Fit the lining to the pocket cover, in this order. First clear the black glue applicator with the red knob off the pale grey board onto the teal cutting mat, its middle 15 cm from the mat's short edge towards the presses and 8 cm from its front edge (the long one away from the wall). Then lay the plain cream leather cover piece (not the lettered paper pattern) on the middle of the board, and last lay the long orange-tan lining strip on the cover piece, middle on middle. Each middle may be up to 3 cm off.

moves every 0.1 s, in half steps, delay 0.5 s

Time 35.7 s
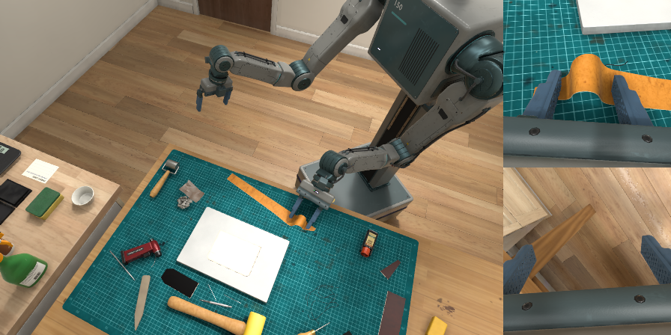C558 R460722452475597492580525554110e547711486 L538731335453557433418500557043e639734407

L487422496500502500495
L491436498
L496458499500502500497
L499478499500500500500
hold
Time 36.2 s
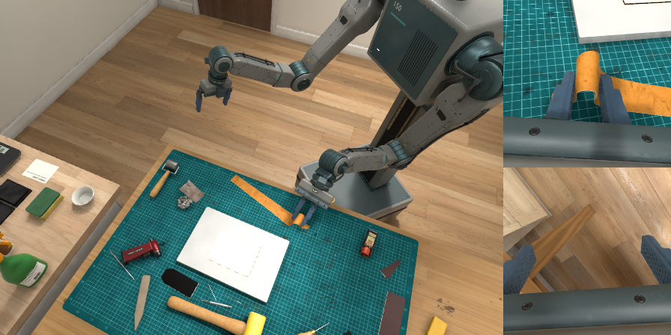C558 R459722452476597493580525554110e547711486 L536724334453559434419500558024e634733405

hold
hold
L493470496
L483442492500502500503
L468406487499502501500
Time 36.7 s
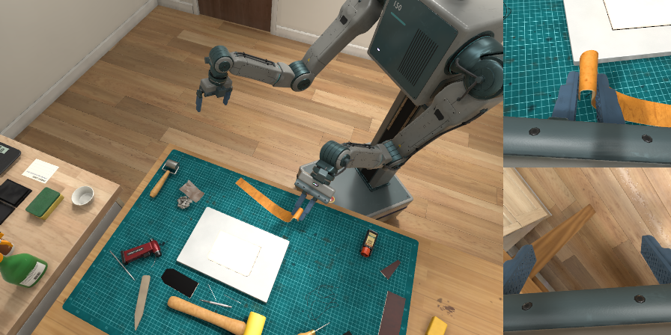C558 R459722452475597492580525554110e547711486 L534716333452559435419500559017e629732404

L460388482
L451372482499502501500
L444368487499502501497
L437368494499502501500
L429372500496502502496
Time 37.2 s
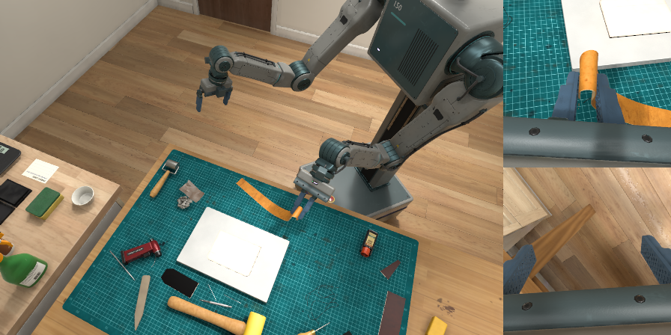C558 R459722452475597492580525554110e547711486 L531707332452559435420500559020e623730401

L421376509496502502509
L413382515
L403392520499500501500
L395404517
L386422515499500504500
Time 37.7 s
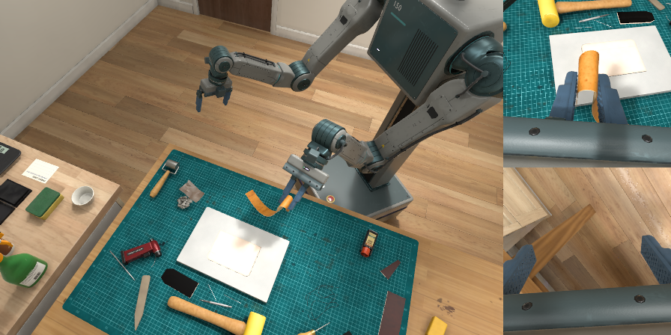C558 R459722452475597492580525554110e547711486 L518681330451557435420500560016e600719394

L381438508500500506500
L376456503
L372468497502500507500
L371478496
L370484494502500507500
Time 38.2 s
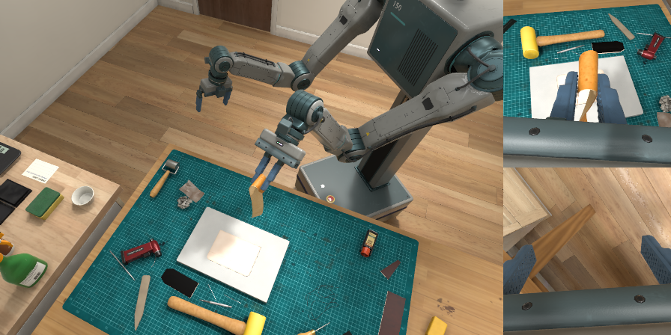C558 R459722452475597492580525554110e547711486 L496661333450556434420500560019e578701393

L370486494
L372490491503500506500
L383502482502498504500
L407518471502492504500
L469542460499486501500
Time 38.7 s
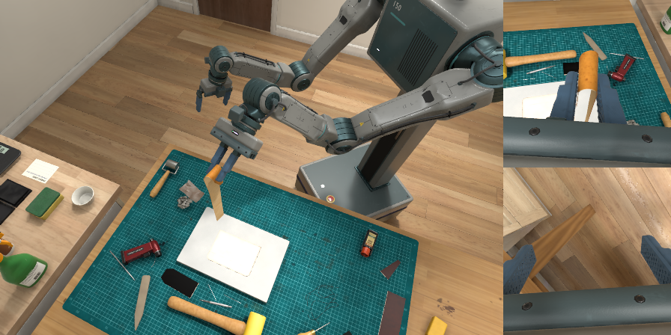C558 R459722452475597492580525554110e547711486 L472655333449555434420497560019e566683389

L533562452497480497500
L581578450497478494500
L601582449495478493500
L603584453497484494500
L600588456500488497500
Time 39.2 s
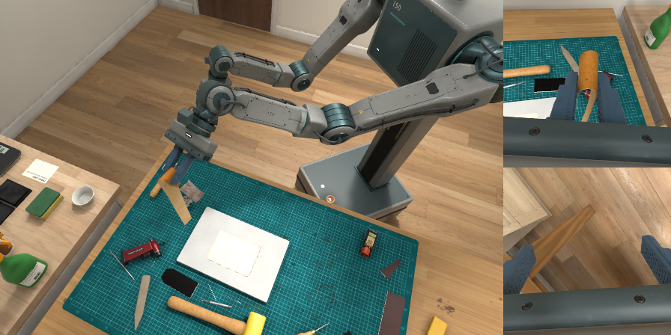C558 R459722452475597492580525554110e547711486 L450658328452555431417496555019e558663383

L596592458503492497500
L593592458
L592592459503494497500
L592592459
L590592461504494498500
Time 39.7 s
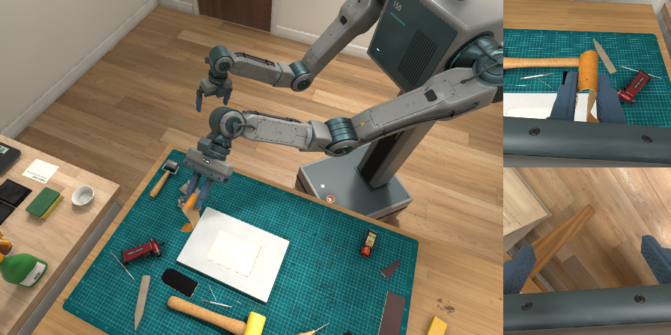C558 R459722452475597492580525554110e547711486 L467673319462555426411500545019e567683382

L590592461504494498500
L585590464504494498500
L578588466
L567582472501496499500
L558574475
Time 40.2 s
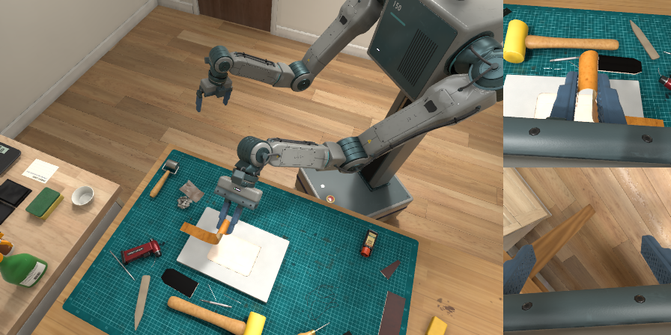C558 R459722452476597492580525554110e547711486 L486693311465557425409500542019e581702379

L547566481
L538556486
L524538492
hold
hold
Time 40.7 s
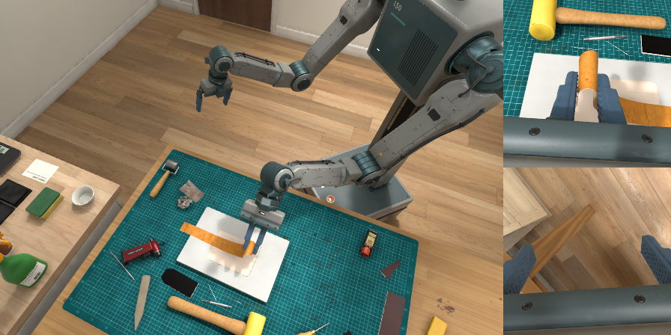C558 R459722452475597492580525554110e547711486 L501711304468559426408500539019e596714376

hold
hold
L504496501500500500540
L503496500500500500540
L503496500500500500540
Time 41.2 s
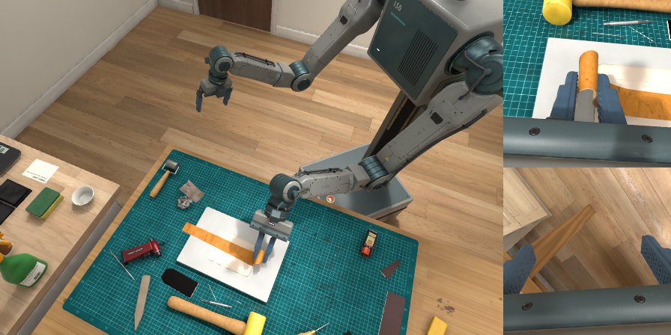C558 R459722452475597492580525554110e547711486 L506719302469559425408500539019e602718375

L501498501500500500540
L501498501500500500535
hold
hold
hold
L503482506
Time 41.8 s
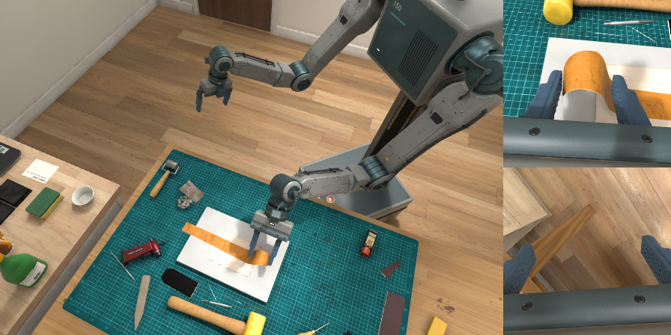C558 R459722452475597492580525554110e547711486 L506719302469559425408500539059e602718375

L505458513
L504428528499502501500
L501406547499506501500
L491398563500512500500
L483400574500518500500
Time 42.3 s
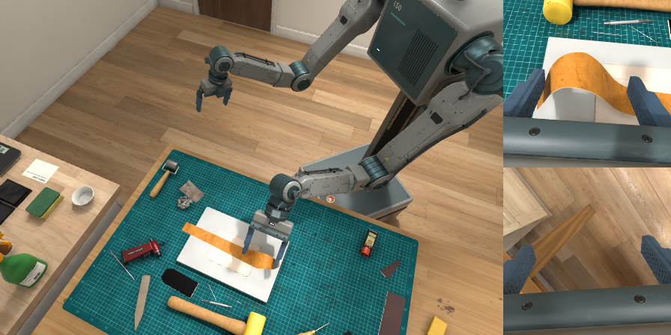C558 R459722452475597492580525554110e547711486 L506718302469559426408500539085e602718375

L479416570500518500500
L481434562500516500500
L485454543500512500500
L494474524
hold
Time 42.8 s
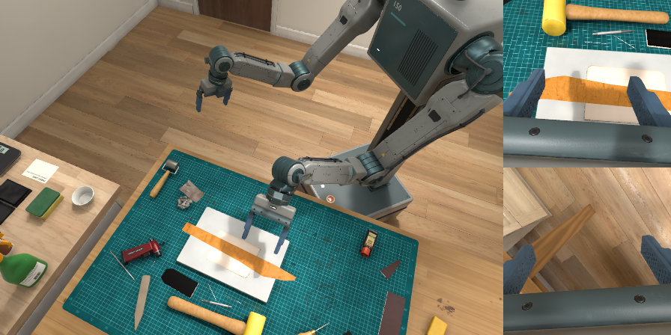C558 R459722452475597492580525554110e547711486 L505702311464559427410500544085e597716381

hold
hold
hold
hold
hold
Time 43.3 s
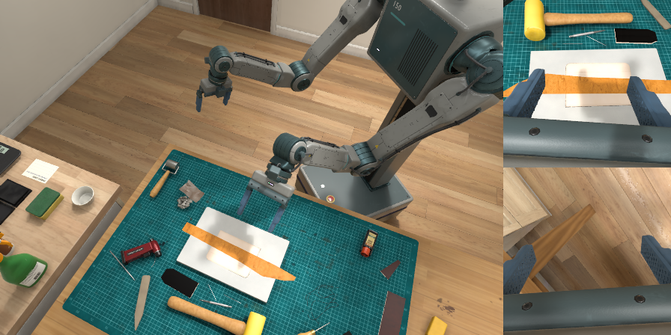C558 R459722452475597492580525554110e547711486 L502693320459559430414500551085e593714386

hold
hold
hold
hold
hold
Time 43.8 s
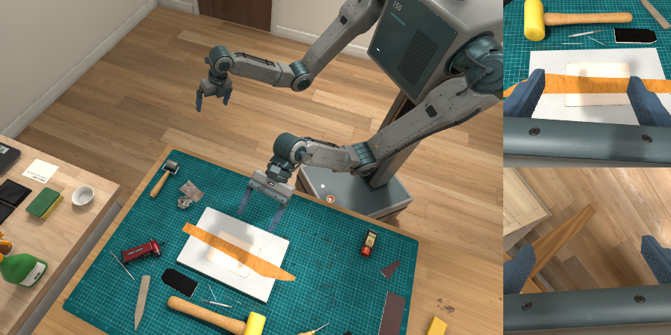C558 R459722452475597492580525554110e547711486 L502693320459559430414500551085e593714386

hold
hold
hold
hold
hold
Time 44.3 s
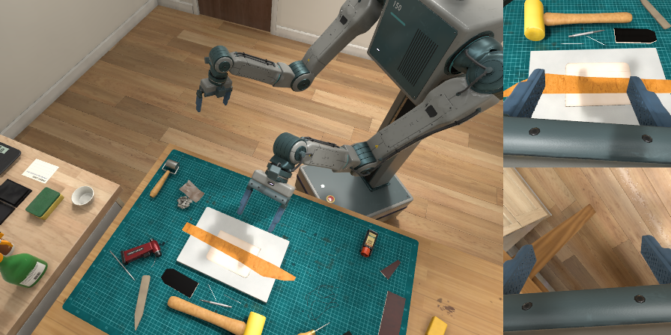C558 R459722452475597492580525554110e547711486 L502693320459559430414500551085e593714386

done
